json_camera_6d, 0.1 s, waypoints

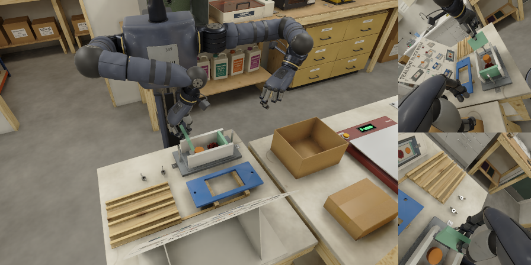R -52 3 916, 24 62 75, -90 43 -7, 7, tips 15 36 124, 24 58 126, 7 59 125, -10 43 56, -22 42 51. L 268 -115 937, 4 75 66, 76 -45 46, 37, tips 15 -21 125, 23 -73 125, 6 -73 125, -10 -40 66, -22 -39 60. Base. Camera 774, -4 -74 -67
{"right": {"position": [-0.052, 0.003, 0.916], "rotation": [0.363, 0.656, -0.662, -0.901, 0.429, -0.070], "gripper": 0.007, "thumb": [0.015, 0.036, 0.124], "index": [0.024, 0.058, 0.126], "middle": [0.007, 0.059, 0.125], "ring": [-0.010, 0.043, 0.056], "little": [-0.022, 0.042, 0.051]}, "left": {"position": [0.268, -0.115, 0.937], "rotation": [-0.645, -0.490, 0.587, 0.763, -0.450, 0.463], "gripper": 0.037, "thumb": [0.015, -0.021, 0.125], "index": [0.023, -0.073, 0.125], "middle": [0.006, -0.073, 0.125], "ring": [-0.010, -0.040, 0.066], "little": [-0.022, -0.039, 0.060]}, "base": [0.000, 0.000, 0.000]}

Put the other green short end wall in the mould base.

{"right": {"position": [-0.052, 0.007, 0.920], "rotation": [0.371, 0.653, -0.660, -0.898, 0.433, -0.076], "gripper": 0.000, "thumb": [0.016, 0.052, 0.119], "index": [0.022, 0.049, 0.122], "middle": [0.006, 0.051, 0.121], "ring": [-0.010, 0.044, 0.056], "little": [-0.022, 0.042, 0.051]}, "left": {"position": [0.267, -0.115, 0.937], "rotation": [-0.645, -0.490, 0.587, 0.763, -0.450, 0.463], "gripper": 0.037, "thumb": [0.015, -0.021, 0.124], "index": [0.023, -0.073, 0.125], "middle": [0.007, -0.072, 0.125], "ring": [-0.010, -0.041, 0.065], "little": [-0.021, -0.039, 0.060]}, "base": [0.000, 0.000, 0.000]}
